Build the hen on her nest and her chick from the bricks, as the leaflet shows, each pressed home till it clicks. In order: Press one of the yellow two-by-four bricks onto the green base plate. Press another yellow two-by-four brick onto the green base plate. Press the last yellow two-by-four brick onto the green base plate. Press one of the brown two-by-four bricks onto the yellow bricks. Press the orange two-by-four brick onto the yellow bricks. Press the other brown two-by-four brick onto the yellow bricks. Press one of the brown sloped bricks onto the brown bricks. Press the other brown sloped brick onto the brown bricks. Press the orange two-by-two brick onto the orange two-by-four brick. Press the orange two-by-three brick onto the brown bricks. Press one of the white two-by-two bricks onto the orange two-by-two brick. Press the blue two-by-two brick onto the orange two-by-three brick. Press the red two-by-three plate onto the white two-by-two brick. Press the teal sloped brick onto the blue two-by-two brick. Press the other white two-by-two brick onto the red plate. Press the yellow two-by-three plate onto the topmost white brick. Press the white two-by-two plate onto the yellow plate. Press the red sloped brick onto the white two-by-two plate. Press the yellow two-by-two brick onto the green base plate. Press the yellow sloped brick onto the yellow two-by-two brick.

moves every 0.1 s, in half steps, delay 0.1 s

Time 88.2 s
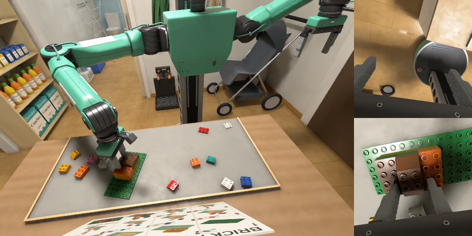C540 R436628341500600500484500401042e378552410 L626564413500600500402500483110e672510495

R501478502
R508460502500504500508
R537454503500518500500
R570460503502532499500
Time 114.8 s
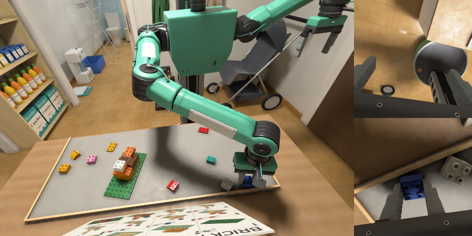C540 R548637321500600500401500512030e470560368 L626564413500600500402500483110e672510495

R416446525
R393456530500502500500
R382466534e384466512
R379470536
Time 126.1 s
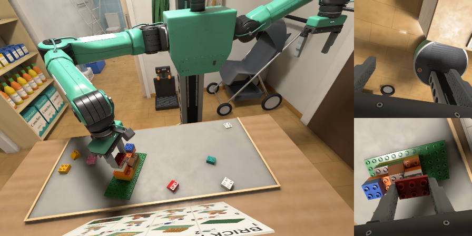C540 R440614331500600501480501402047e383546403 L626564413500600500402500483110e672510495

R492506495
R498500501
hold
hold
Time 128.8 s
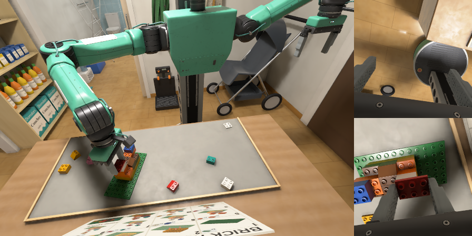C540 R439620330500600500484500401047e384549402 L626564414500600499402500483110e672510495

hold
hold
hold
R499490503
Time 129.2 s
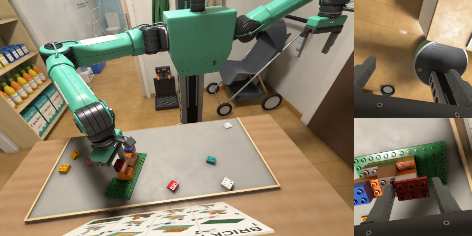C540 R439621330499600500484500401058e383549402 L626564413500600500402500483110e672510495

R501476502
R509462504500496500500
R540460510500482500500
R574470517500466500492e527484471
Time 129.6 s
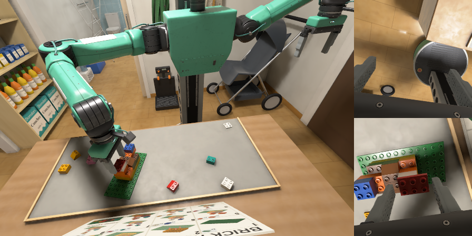C540 R440617330499600500485500401058e383548403 L626564413500600500402500483110e672510495

R601486521500454500500e540486458
R617500523500448500500e552490448
R620510526500446500500e557500445
R620514526500446500500e563498446
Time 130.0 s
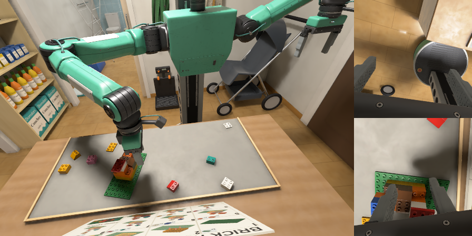C540 R462614335499600500521500402050e391545395 L626564413500600500402500483110e672510495

R618518525500446500500
R618520525500446500500
R619520524499446498500
R618526525499446498500
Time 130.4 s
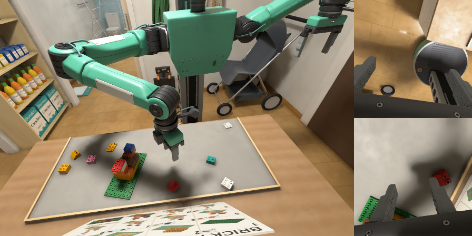C540 R487618339499600500557500418050e405545384 L626564413500600500402500483110e672510495

R612528524500448500500
R605528524500452500500e586514460
R589526522499460498500e575514469
R574526517499466498500e568512476
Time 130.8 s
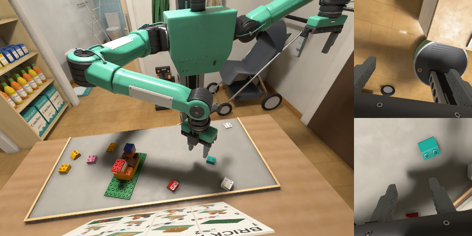C540 R511624344499600500583501444050e423548374 L626564413500600500402500483110e672510495

R552528512500474500500
R536524508500482500500
R518514505
hold
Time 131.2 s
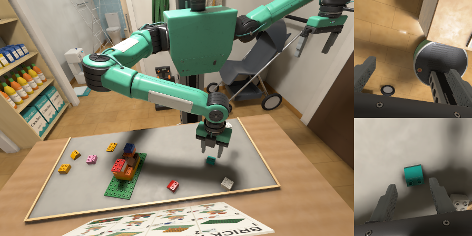C540 R521629346499600500591501459050e435551370 L626564413500600500402500483110e672510495

R498498501499500498500
hold
R497500502
R497510502500498500500
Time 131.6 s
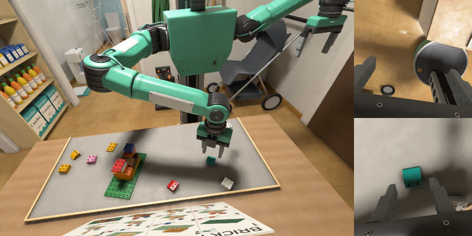C540 R522630346500600500592500460050e435552370 L626564414500600500402500483110e672510495

R497522502500496500500
R497534502
R497538499
R497528499
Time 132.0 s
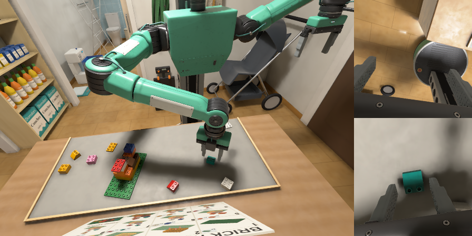C540 R522634346500600500592500461050e436554370 L626564413500600500402500483110e672510495

R498514501500500500468
R499504503
hold
R497500502
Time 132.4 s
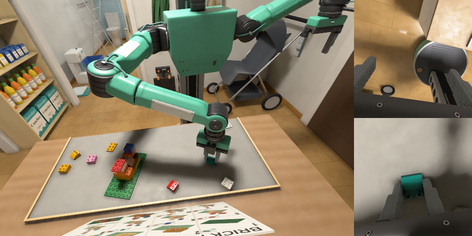C540 R522638346499600500592501461031e436556370 L626564413500600500402500483110e672510495

R497496502
R497478502
R494456502499504498500
R475446502499524498500
R453448504502548499500
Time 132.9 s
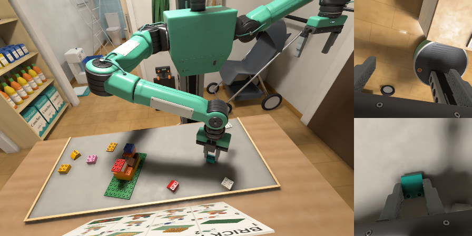C540 R522636346499600500592500461030e435554370 L626565413500600500402500483110e672510495

R435454506502564499500
R429460507502572499500e437476523
R426466507501574502500e441474526
R426470507501574502500
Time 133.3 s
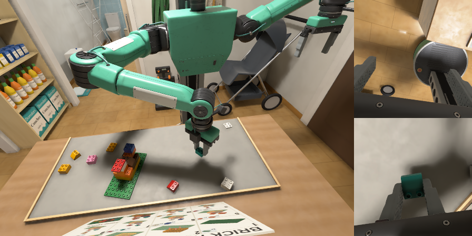C540 R510624347501600500567499426030e423549374 L626564413500600500402500483110e672509495

R427472508501576502500
R426472507502576499500
R426478507502574499500
R426478507500574500500
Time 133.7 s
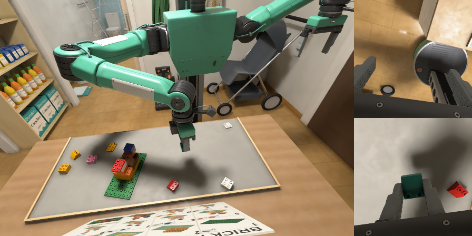C540 R496619348500600500524500403030e409546381 L626564413500600500402500483110e672510495

R427478508500576500500e446488539
R426478507500576500500
R426480507501574502500
R429484507503574501500
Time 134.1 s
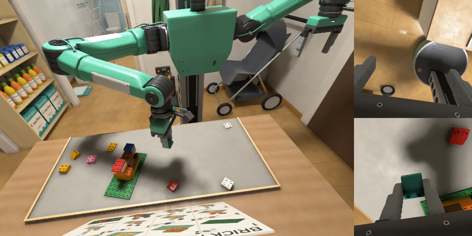C540 R481615349500600500469500405030e397544390 L626564413500600500402500483110e672509495

R429484507502576499500
R426484507500576500500
R426486507500574500500e457496548
R429490507500574500500
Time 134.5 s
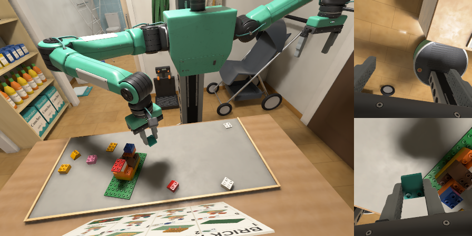C540 R466611350501600500424501435030e386545400 L626564413500600500402500483110e672510495

R433492507501570502500
R436496507501566502500
R444502505500558500500
R456508504500546500500
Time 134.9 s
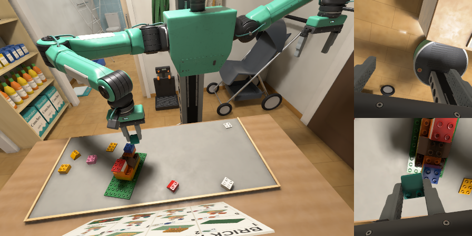C540 R451609351500600500401500483030e378545410 L626564414500600500402500483110e672510495

R470516505500532500500
R481522503500518500500
R491514501500508500500
R498504501
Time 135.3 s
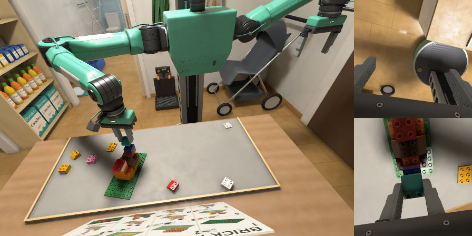C540 R442613352500600500401500514030e375547415 L626564413500600500402500483110e672510495

hold
hold
R501506502
R503514501
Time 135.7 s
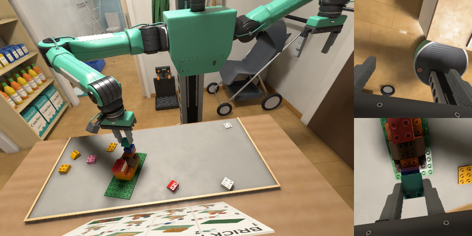C540 R442614352500600500401500516030e375548415 L626564413500600500402500483110e672510495

R502516499
R502510499
R502504506
R503502508
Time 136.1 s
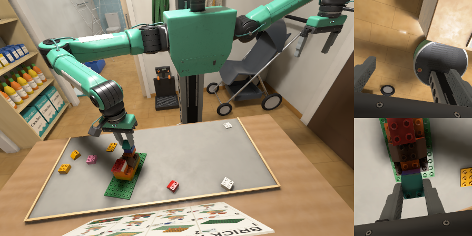C540 R442616352500600500401500516030e375548414 L626564413500600500402500483110e672510495

R501502502
R501500497
R503500501
R503502505
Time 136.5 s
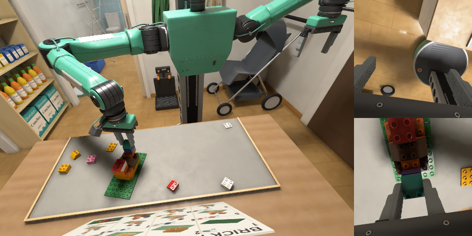C540 R443617352500600501401500516030e375548414 L626564414500600499402500483110e672510495

R502510503e504494495
R500518500
R499518498
hold
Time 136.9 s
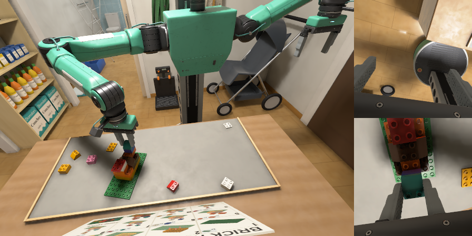C540 R443618352500600500401500516030e375548414 L626564414500600499402500483110e672510495

hold
hold
hold
R499508498
R500502500499500498512
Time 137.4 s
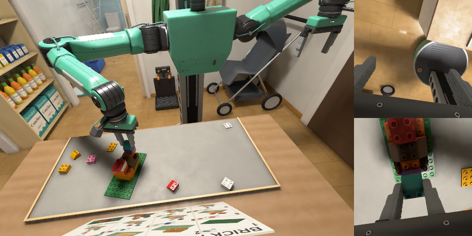C540 R443618352500600500401500516030e375548413 L626564414500600499402500483110e672509495

R500500500
hold
hold
R500492504
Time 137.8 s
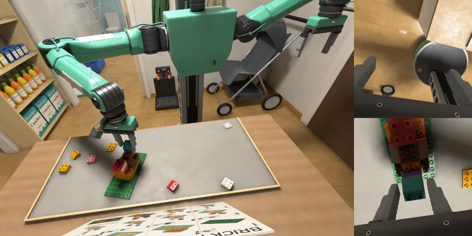C540 R443618351500600500401500516042e375548413 L626564413500600500402500483110e672510495

R503474501
R511454498500502500500
R544450487500508500500
R581460475500514500494
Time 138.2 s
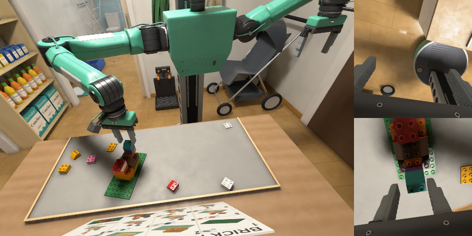C540 R444613351500600500401500516042e375547413 L626564413500600500402500483110e672510495

R609480462500518500500
R623498458501520502500e587476405
R629510457500522500500
R630516458499522498500
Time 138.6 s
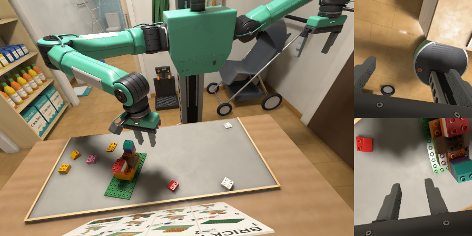C540 R468609342499600500405499530036e389542397 L626564413501600500402500483110e672510495

R625524459499520498500
R624526457499520498500
R623532458500520500500e616514436
R623534458500520500500e621516445
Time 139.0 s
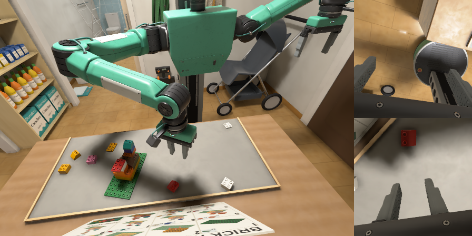C540 R491613334500600500410500543036e412543380 L626564413501600500402500483110e672510495

R619538460499520498500e620520455
R613540462499520498500
R599538466499518498500
R581538470499514498500
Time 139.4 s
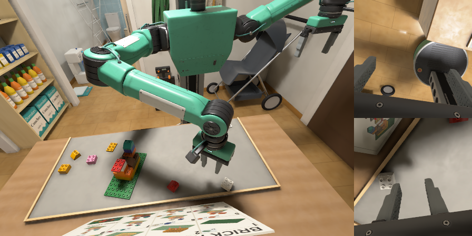C540 R520622324500600501418499557036e438546370 L626564413500600500402500483110e672510495

R555536479497510499500
R536532486497508499500
R516518492
hold
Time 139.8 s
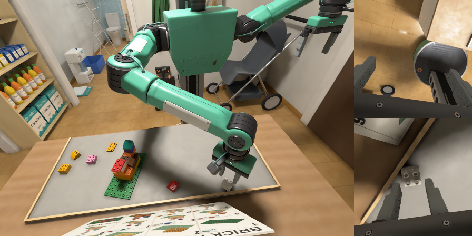C540 R532629320500600500422500563036e454552367 L626564413500600500402500483110e672510495

hold
R497498502
hold
hold
R496498500
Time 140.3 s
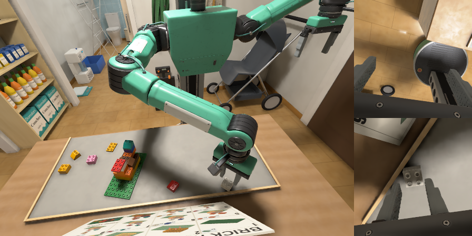C540 R532630320500600500422500563036e454553367 L626564413500600500402500483110e672510495

hold
hold
R497498502
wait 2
R497510502
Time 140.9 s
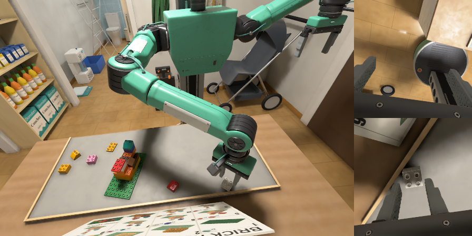C540 R531630320500600500422500563036e454553367 L626564413500600500402500483110e672510495

R497524502
R498534501
R498536501
R499528503
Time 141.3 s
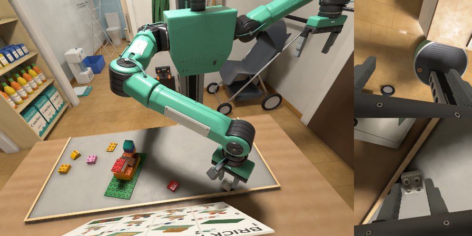C540 R531635320500600500422500563036e454555367 L626564413500600500402500483110e672510495

R498516501500500500482
R497504502
hold
hold
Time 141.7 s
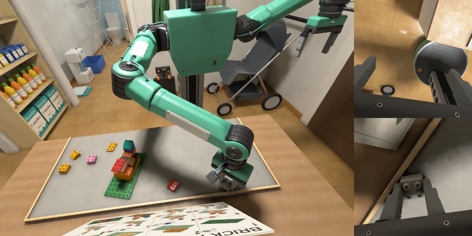C540 R531638320500600500422500563030e455558367 L626564413500600500402500483110e672510495

R498496501
R497476502
R489450502500498500500
R457436506500494500500
R420438512500488500500
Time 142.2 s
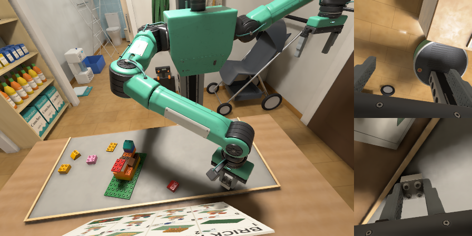C540 R530634320500600500422500562030e454555367 L626565413500600500402500483110e672510495

R388444517499482498500
R371452517502480499500
R365458519503480501500e389472534
R365462519501478502500
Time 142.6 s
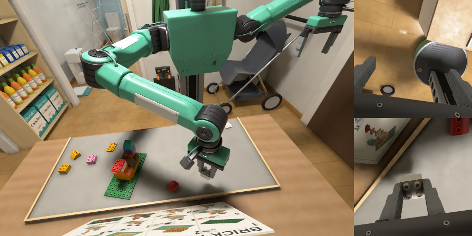C540 R510622323501600500415501553030e432548371 L626564413500600500402500483110e672510495

R365466519500478500500
R363470518500478500500
R361472519500478500500
R361474519501478502500
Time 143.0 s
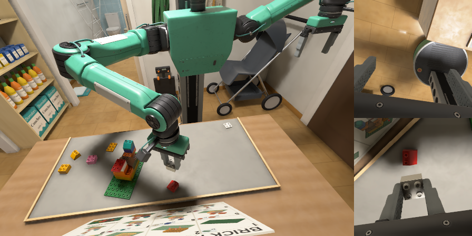C540 R482615326501600500408501539030e408544382 L626564414500600500402500483110e672510495

R368478520501478502500e419496566
R376482517501480502500e431496563
R391488515498484501500
R410496514498486501500
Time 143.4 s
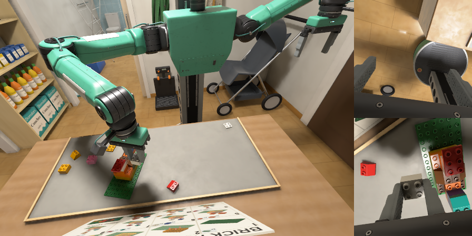C540 R457611330500600500403500525030e390543396 L626564413500600500402500483110e672510495

R436504512500490500500
R461512506501494502500
R482512502
hold
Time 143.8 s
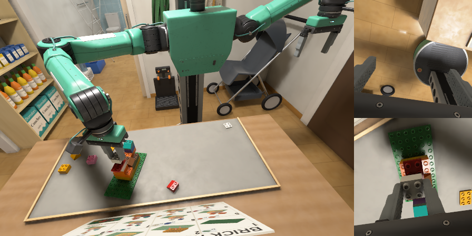C540 R439611332500600500401500516030e382546404 L626564414500600500402500483110e672510495

R499498503
hold
hold
hold
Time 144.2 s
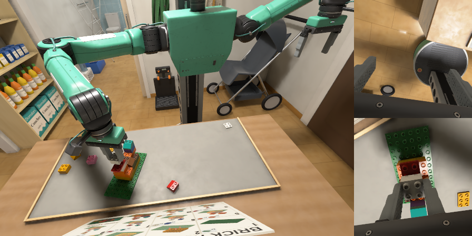C540 R439612332500600500401500516030e382546405 L626564413500600500402500483110e672510495

R501498502
hold
R502498503
hold
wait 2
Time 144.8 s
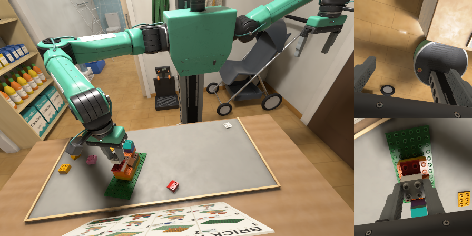C540 R439612332500600500401500516030e382546405 L626564413500600500402500483110e672510495

R499508498
R499516498
R498516501
R499510503
R502504506
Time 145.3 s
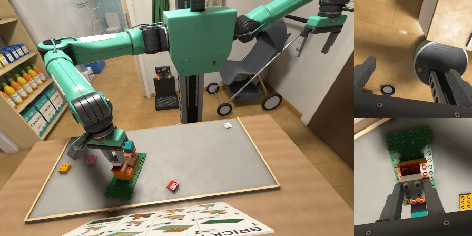C540 R439615332500600500401500516030e382547404 L626564413500600500402500483110e672510495

R503502508
R502502503
R501500497
R501500502
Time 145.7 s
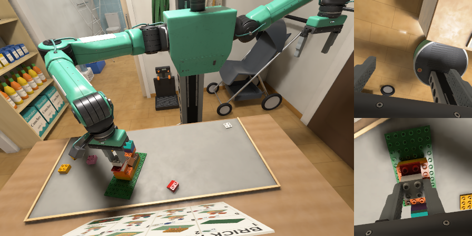C540 R439615332500600500401500516030e382547404 L626564413500600500402500483110e672510495

R502502506
R500510504
R499520503
R498520501
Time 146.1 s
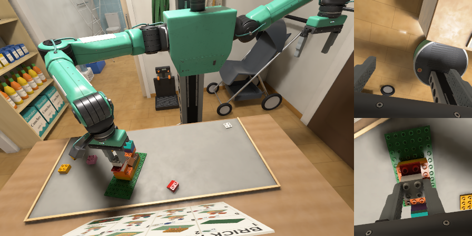C540 R439615332499600500401499516030e382547404 L626564413500600500402500483110e672510495

hold
hold
hold
R499508503500500500500
